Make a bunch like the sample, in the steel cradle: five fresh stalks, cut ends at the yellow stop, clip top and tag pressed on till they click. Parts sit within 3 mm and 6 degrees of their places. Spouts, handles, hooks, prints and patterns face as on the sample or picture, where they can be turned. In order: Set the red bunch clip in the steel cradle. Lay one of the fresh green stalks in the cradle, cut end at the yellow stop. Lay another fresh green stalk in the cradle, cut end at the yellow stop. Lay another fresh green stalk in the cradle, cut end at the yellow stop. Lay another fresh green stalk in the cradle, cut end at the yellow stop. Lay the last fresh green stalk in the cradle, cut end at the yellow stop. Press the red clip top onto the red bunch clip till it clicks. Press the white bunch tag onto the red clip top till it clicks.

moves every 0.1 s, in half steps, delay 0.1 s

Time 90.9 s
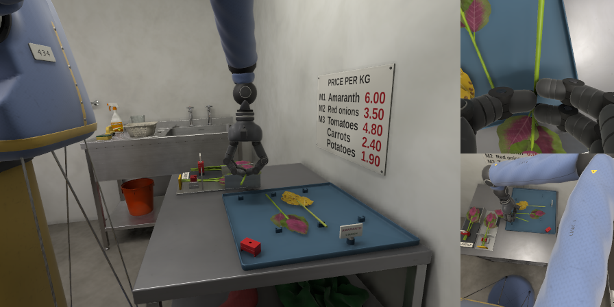C512 R505560447496599490404499527000t500488658i515508660m485507660e491424362

R463496553500540494500e506510536
R462498551500540494500
R464496551501540496500
R464498551501540496500e503504542
R463498553501540496500i500497498e501484551
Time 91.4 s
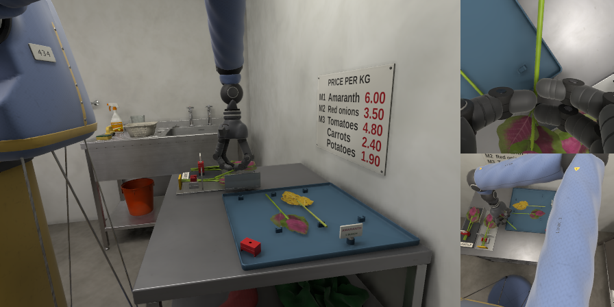C512 R496560460497600491420503560000t500488659i515508660m485507660e493426372

R463498555500538494500e502492554
R463498553500540494500e502514544
R464498551501540496500
R464498551501540496500e501512543
R466500550500538497500e496484557
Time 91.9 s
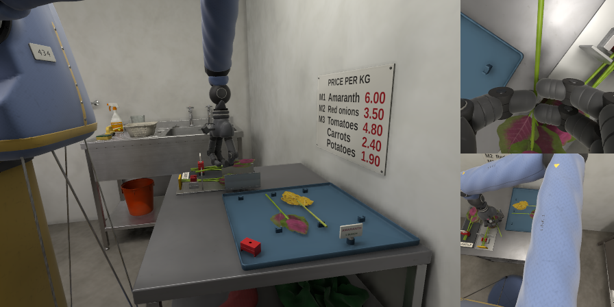C512 R487560474499600492447506585000t500488658i515508660m485507660e493427385

R463504553500538497500e496490557
R464508551501540496500
R466514550501540496500
R468522544501536496500
R475530536501530496500
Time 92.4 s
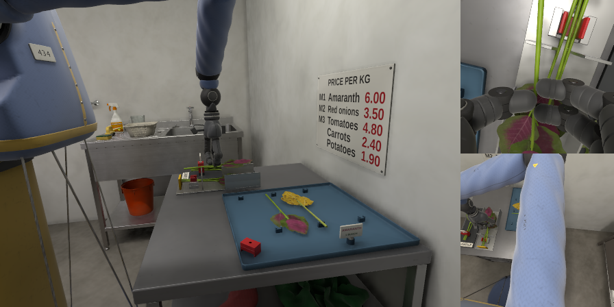C512 R478563486500600493480507598000t500488658i515508660m485507660e492430398

R482532527503522497500
R489528517501512498500
R495520506
R496510502
R497504500
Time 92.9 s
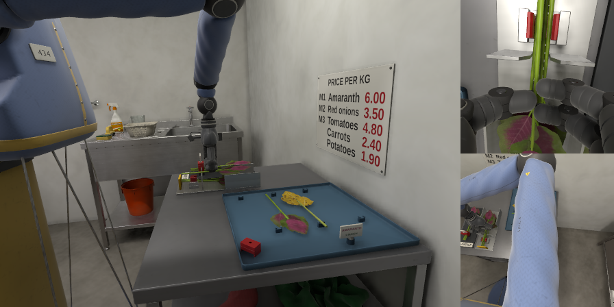C512 R476570490500600493490507599000t500488658i515508660m485507660e492437401

hold
hold
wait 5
R499502502
R497506503501502498500
R495514503
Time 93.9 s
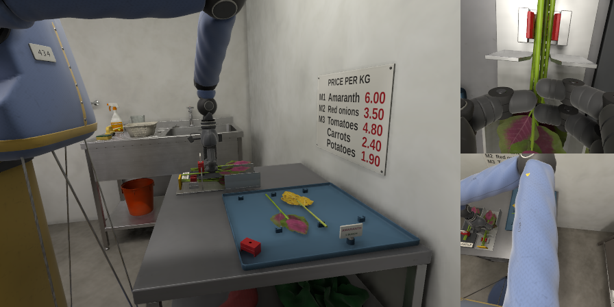C512 R476571490501600494491506599000t500488658i515508660m485507660e492438401

R495518503500502497500e500512506
R495516503e499506510
R495512503
hold
hold
